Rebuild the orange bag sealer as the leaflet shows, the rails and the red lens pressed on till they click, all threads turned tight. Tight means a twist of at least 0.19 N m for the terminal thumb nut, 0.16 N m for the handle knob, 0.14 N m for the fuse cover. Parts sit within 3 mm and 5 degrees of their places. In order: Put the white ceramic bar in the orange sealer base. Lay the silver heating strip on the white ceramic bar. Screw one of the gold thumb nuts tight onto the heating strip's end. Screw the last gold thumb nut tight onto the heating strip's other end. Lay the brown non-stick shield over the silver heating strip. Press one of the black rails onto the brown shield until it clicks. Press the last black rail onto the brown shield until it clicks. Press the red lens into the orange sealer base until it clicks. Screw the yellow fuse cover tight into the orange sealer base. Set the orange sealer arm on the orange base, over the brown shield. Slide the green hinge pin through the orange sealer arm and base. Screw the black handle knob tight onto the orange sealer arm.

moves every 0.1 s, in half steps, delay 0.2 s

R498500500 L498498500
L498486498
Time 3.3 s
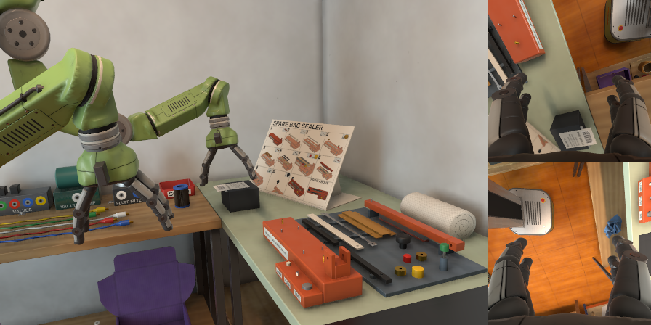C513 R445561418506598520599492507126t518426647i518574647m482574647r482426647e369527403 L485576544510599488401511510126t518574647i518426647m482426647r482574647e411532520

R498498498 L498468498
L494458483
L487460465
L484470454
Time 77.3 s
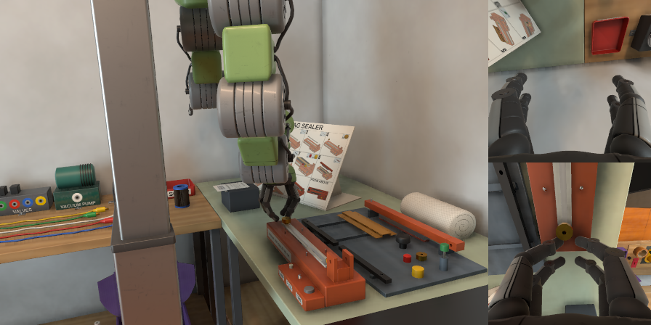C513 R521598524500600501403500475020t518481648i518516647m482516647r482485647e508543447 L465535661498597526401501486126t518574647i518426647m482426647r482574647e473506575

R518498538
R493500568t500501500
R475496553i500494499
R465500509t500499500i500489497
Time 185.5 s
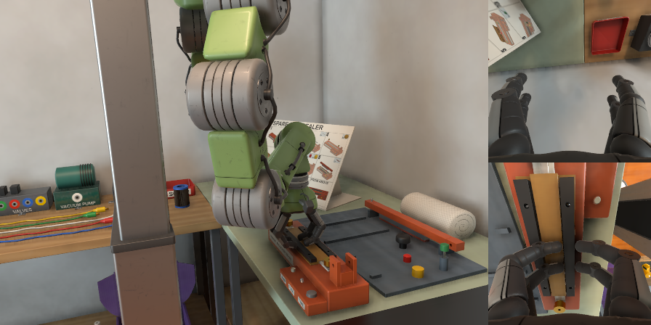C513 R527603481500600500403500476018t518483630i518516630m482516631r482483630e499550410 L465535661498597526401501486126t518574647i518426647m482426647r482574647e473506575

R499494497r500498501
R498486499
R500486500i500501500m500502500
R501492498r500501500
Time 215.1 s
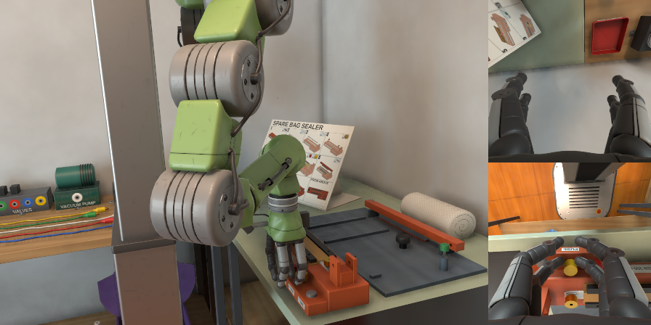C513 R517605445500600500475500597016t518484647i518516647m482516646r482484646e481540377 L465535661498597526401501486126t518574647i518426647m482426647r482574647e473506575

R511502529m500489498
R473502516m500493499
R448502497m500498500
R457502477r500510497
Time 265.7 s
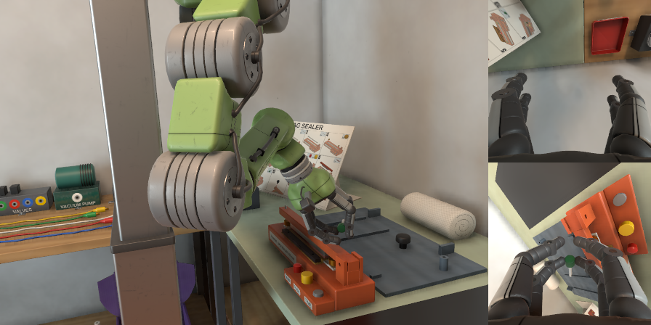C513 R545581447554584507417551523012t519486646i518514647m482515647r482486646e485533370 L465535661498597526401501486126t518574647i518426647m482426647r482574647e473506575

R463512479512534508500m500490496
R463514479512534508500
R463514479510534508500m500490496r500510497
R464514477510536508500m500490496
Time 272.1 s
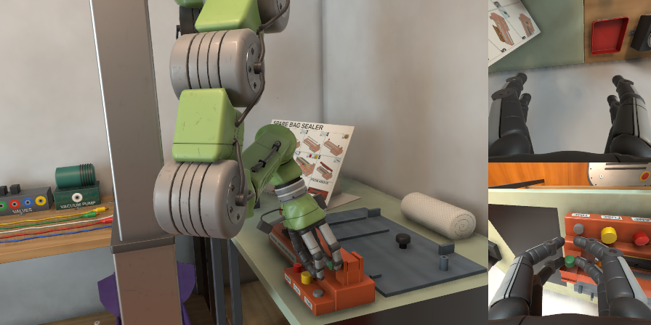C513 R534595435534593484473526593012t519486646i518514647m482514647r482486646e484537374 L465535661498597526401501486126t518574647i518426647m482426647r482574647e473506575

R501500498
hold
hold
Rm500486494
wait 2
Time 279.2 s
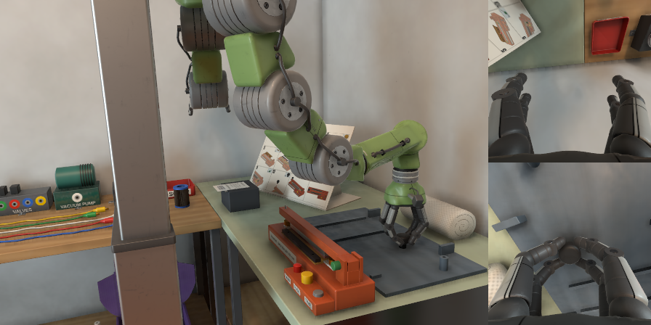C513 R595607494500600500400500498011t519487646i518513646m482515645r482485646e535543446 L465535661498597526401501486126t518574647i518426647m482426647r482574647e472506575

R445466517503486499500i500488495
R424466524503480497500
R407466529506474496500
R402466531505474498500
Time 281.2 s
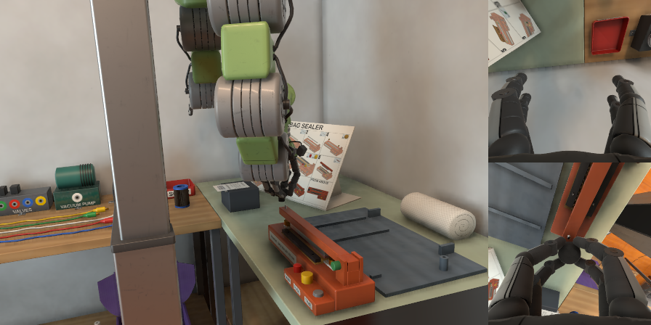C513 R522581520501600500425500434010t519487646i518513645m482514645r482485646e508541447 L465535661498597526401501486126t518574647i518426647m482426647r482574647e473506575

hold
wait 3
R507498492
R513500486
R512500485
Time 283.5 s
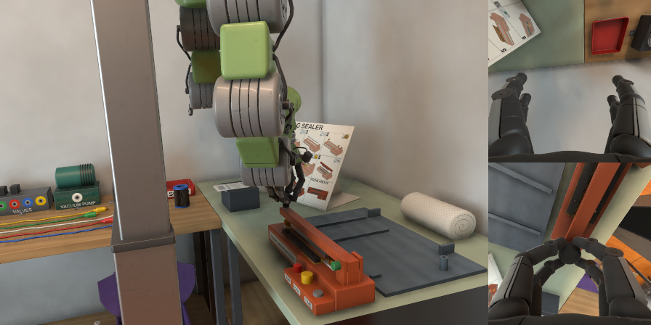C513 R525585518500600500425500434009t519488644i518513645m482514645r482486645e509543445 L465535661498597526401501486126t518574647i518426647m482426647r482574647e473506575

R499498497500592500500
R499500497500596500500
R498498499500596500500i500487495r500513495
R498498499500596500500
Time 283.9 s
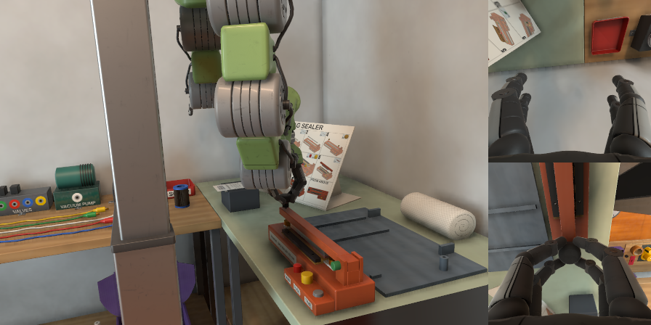C513 R524585518500600500401500486009t519489645i518513645m482514645r482486645e509544445 L465535661498597526401501486126t518574647i518426647m482426647r482574647e473506575

R501498498500596500500
R499498497500594500500
R499500497500594500500
R499500497500596500500
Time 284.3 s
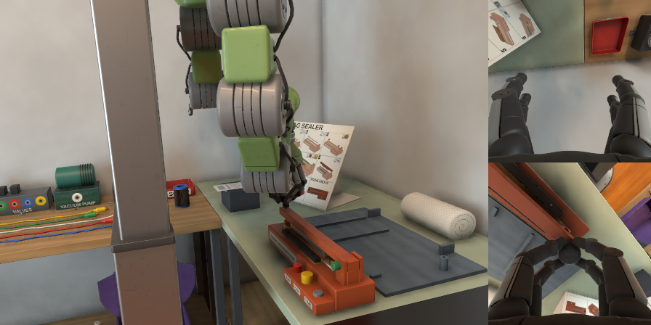C513 R524584518500600500417500556008t519489645i518513645m482514645r482486645e509547446 L465535661498597526401501486126t518574647i518426647m482426647r482574647e473506575

R499498497500596500500
R501498498500596500500
R499500497500596500500
R499498497500596500500
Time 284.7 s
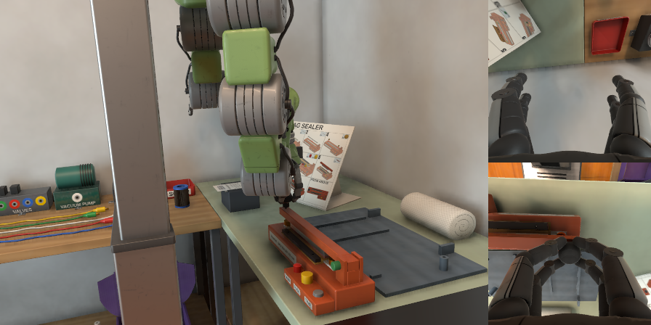C513 R524585518500600500475500597008t519489645i518513645m482514645r482486645e509548447 L465535661498597526401501486126t518574647i518426647m482426647r482574647e473506575

R499498497500594500500
R499498497500596500500
R499500497500596500500
R499500497500588500500
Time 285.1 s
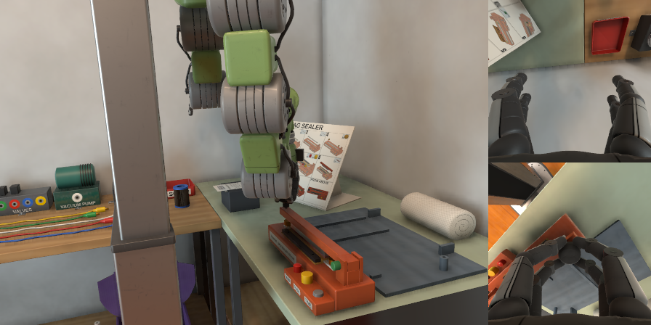C513 R524585518500600500546500589008t519489645i518513645m482514645r482486645e509550448 L465535661498597526401501486126t518574647i518426647m482426647r482574647e473506575

R499498497500556500500
Re498482493
Re498484493
Re498484493
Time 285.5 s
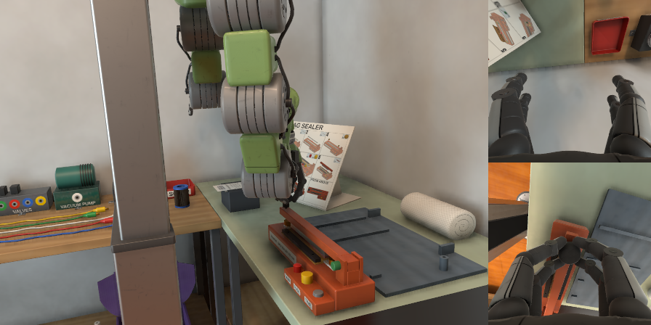C513 R524584518500600500585501553008t519489645i518513645m482514645r482486645e509550448 L465535661498597526401501486126t518574647i518426647m482426647r482574647e473506575

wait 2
Ri500488495
Rt499503499i500493497m500492497r500508497
Rt499495501i500502500m500501500r500499500
Rt499490502i500509501m500507501r500493501
Rt499490501i500510501m500508501r500492501
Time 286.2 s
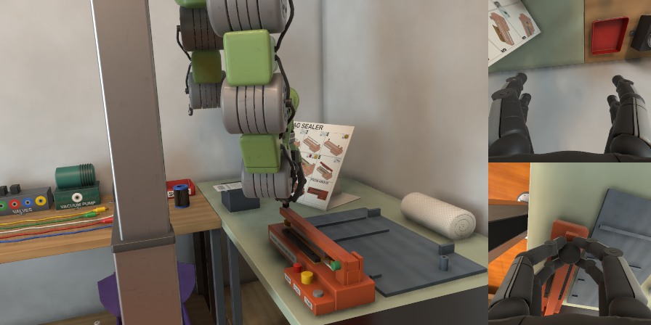C513 R524585518500600500584500554009t519488645i518513645m482514645r482485646e509550448 L465535661498597526401501486126t518574647i518426647m482426647r482574647e473506575

Rt500493501i500509501m500508501
Ri500504500m500504500r500497500
Rt500499500i500501500m500501500
R499500497501494498500t500501500i500499500
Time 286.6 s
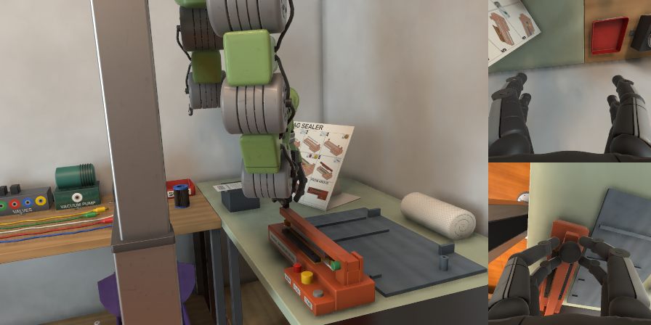C513 R524585518500600500584501554030t518477647i518523646m482523646r482478647e509550448 L465535661498597526401501486126t518574647i518426647m482426647r482574647e473506575

R499500497501456498500t500501500
R499498497500414500500
R499498497499396502500
R499498496500392500500
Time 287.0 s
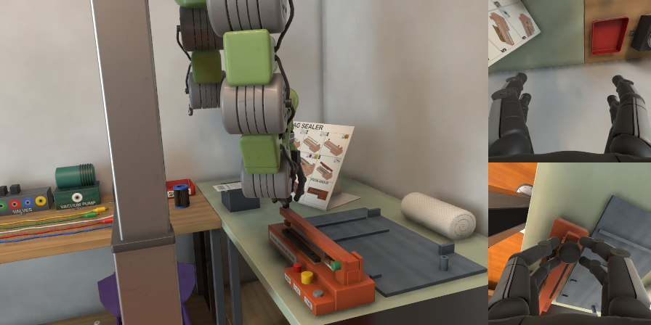C513 R524585518500600500570500572029t518478647i518523646m482523646r482477646e509550447 L465535661498597526401501486126t518574647i518426647m482426647r482574647e473506575

R499500496500392500500
R499500497500392500500
R498498499502392501500
R499498497500392500500
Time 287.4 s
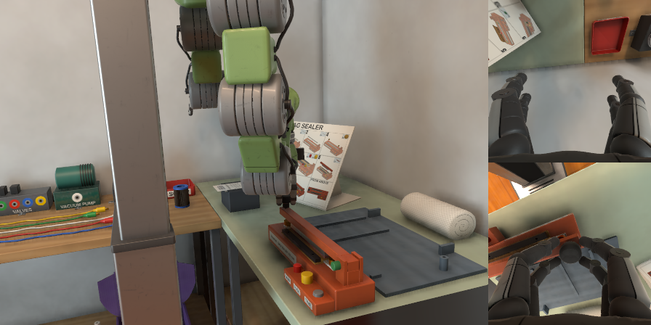C513 R524585518500600500495500600029t518478647i518522646m482523646r482477646e509548447 L465535661498597526401501486126t518574647i518426647m482426647r482574647e473506575

R501498498500392500500
R499500497500394500500
R499500497500394500500
R499498497500392500500
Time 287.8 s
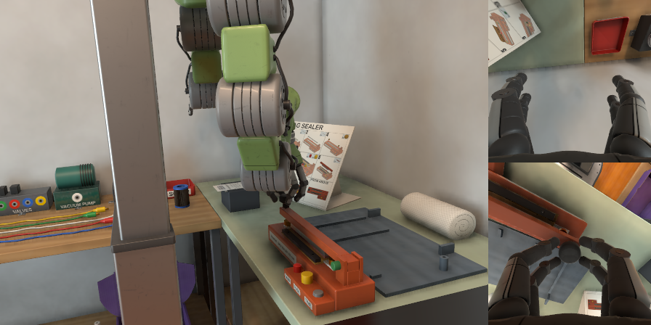C513 R524584518500600500423500564029t518478647i518522646m482523646r482477646e509546446 L465535661498597526401501486126t518574647i518426647m482426647r482574647e473506575

R499498497500392500500
R499498497500392500500
R499498497502392501500
R499500497502392501500
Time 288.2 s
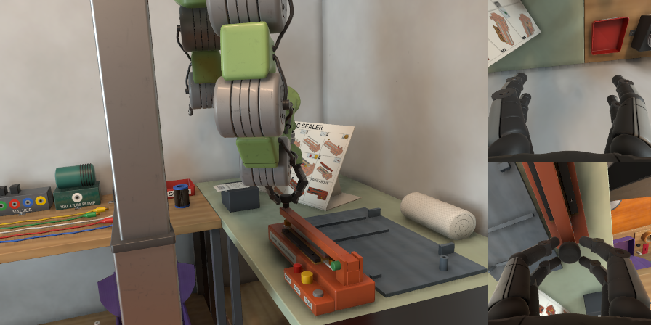C513 R524585518500600499401500487029t518478647i518522646m482523646r482477646e509543445 L465535661498597526401501486126t518574647i518426647m482426647r482574647e473506575

R499500497501394498500
R499498497501392498500
R499498497500392500500
R499500497500394500500
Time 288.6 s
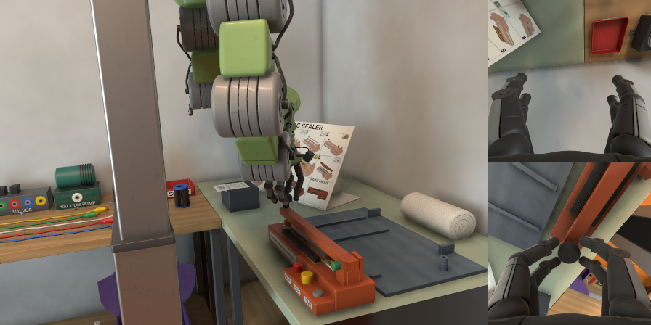C513 R524585518500600500442500418029t518478647i518522646m482523646r482477646e508540444 L465535661498597526401501486126t518574647i518426647m482426647r482574647e473506575

R501498498500392500500
R499498497500400500500
R499498497502438501500
hold
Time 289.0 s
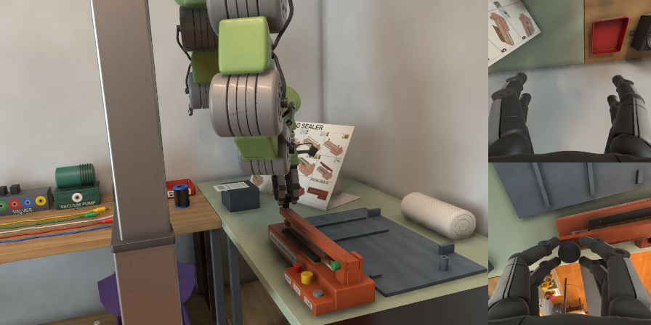C513 R524584518500600500520500402029t518478647i518522646m482523646r482477646e508537444 L465535661498597526401501486126t518574647i518426647m482426647r482574647e473506575

R499500497500498500500
hold
Rt500503500i500498500m500498500r500502500
Rt500505500i500495500m500496500r500504500
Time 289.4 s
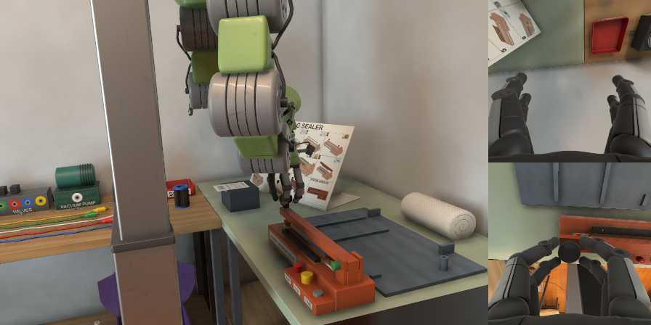C513 R524585518500600500537500407029t518478647i518522646m482523646r482477646e508536444 L465535661498597526401501486126t518574647i518426647m482426647r482574647e473506575

Rt500505500m500496500r500504500
Rt500505500i500495500m500496500r500504500
Rt500504500i500495500m500496500r500504500
Rt500500499m500496500r500504500
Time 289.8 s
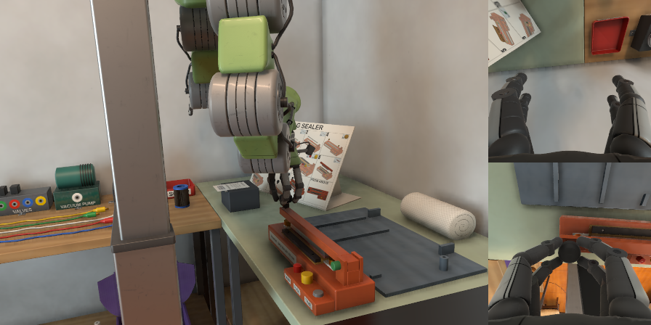C513 R524585518500600500537500407020t518482647i518518646m482519646r482481646e508536444 L465535661498597526401501486126t518574647i518426647m482426647r482574647e473506575

Rt500503499i500497499m500498499r500502499
Rt500507498i500493497m500494498r500506498
R499498497500506500500t500509497i500491496m500492497r500508497
R499498497500544500500t500509497i500490496m500492497r500509497
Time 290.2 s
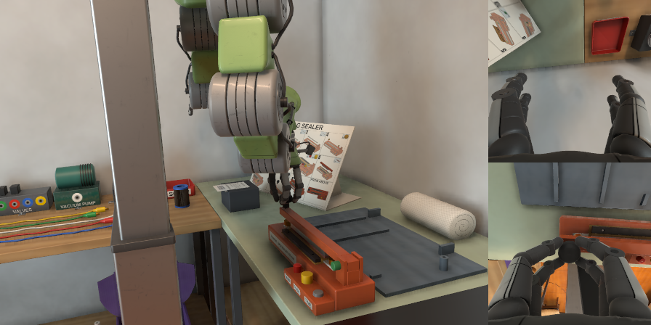C513 R524585518500600500537500407017t518484647i518516647m482516646r482484646e508536444 L465535661498597526401501486126t518574647i518426647m482426647r482574647e473506575

R499498497500586500500i500490496r500507497
R499498497500604500500m500493497
R501498498501606498500t500508497i500489496m500491497r500508497
R499498497500606500500t500509496i500487495m500489496r500509496
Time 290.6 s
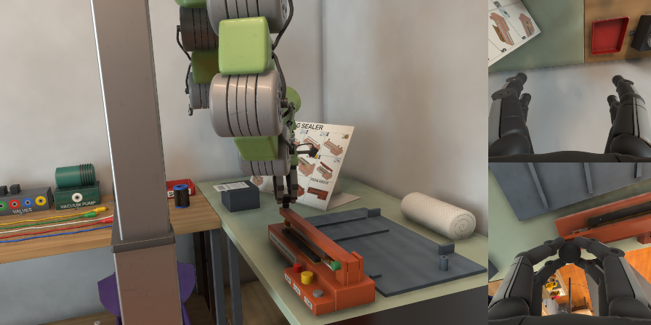C513 R524585518500600500494500400013t519486646i518515646m482514645r482487645e508537444 L465535661498597526401501486126t518574647i518426647m482426647r482574647e473506575

R499498497500606500500t499510496i500486494m500488495r500511496
R499498497500606500500r500511495
R499498497500606500500
R499498497500606500500
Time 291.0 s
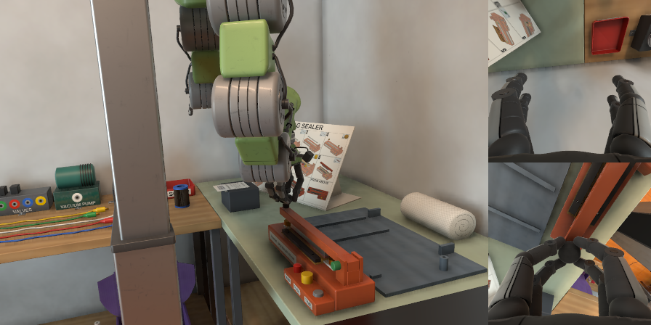C513 R524585518500600500424500435011t519487646i518514646m482513645r482487645e508541444 L465535661498597526401501486126t518574647i518426647m482426647r482574647e473506575

R499498497500606500500
R499498497500606500500
R499498497500606500500
R499498497500606500500
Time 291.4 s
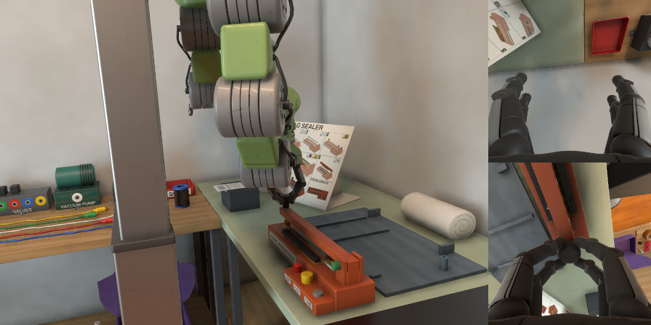C513 R524585518500600500401500510011t519487646i518514646m482513645r482487645e509544445 L465535661498597526401501486126t518574647i518426647m482426647r482574647e473506575

R499498497500606500500
R499496497500606500500
R499496497500606500500
R499498497500606500500e501502504
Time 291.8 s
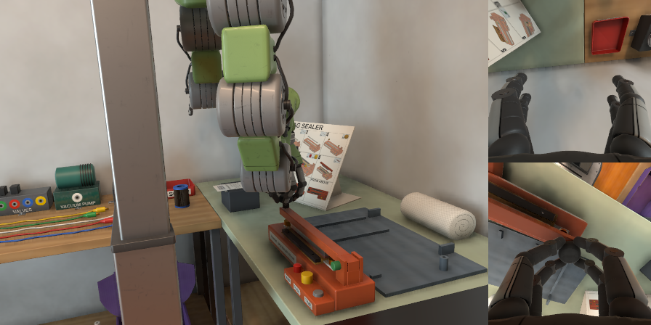C513 R524585518500600500439500579011t519487646i518514646m482513645r482487645e509546446 L465535661498597526401501486126t518574647i518426647m482426647r482574647e473506575

R499498497500606500500e499496504
R499498497500606500500
R499498497501606498500
R499498497501606498500
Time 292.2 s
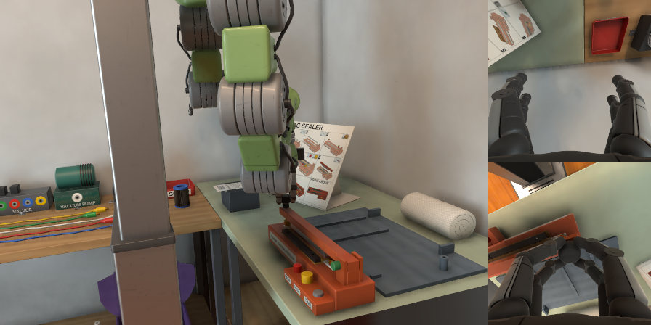C513 R524585518500600499515501599011t519487646i518514646m482513645r482487645e509547447 L465535661498597526401501486126t518574647i518426647m482426647r482574647e473506575

R499498497502598501500
R498496499502560501500
R499496497500520500500
R499498497500504500500t500506498i500491497m500494498r500505499
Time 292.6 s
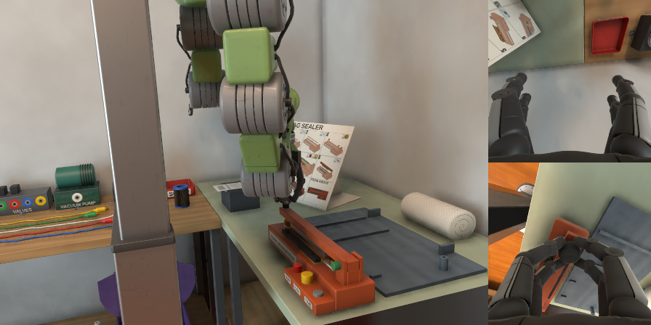C513 R524585518500600500578500563011t519487646i518514646m482513645r482487645e509549447 L465535661498597526401501486126t518574647i518426647m482426647r482574647e473506575

hold
Rr500505498
Rr500506497
hold
R499496497
hold
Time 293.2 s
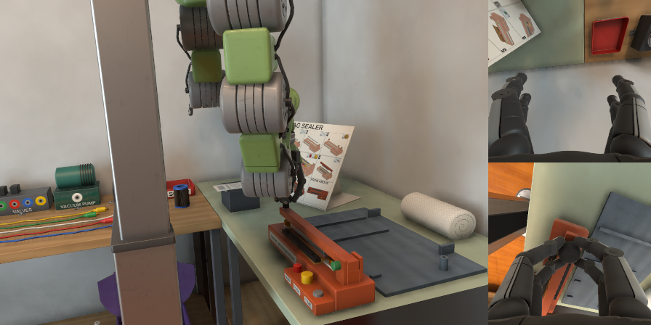C513 R524585518500600500580500560012t519486646i518514646m482513645r482487645e509549447 L465535661498597526401501486126t518574647i518426647m482426647r482574647e473506575

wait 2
Rt499503499i500495498m500497499r500503499
Rt500501500i500499500m500499500r500501500
Rt500499500i500501500m500501500r500499500
Rt500498500i500502500m500502500r500498500
Rt500498500i500502500m500502500r500498500
R497498497t500497500i500503500m500503500r500497500
Rt500493500i500506500m500507500r500493500
Rt499495500m500508501
Rm500505501r500496501
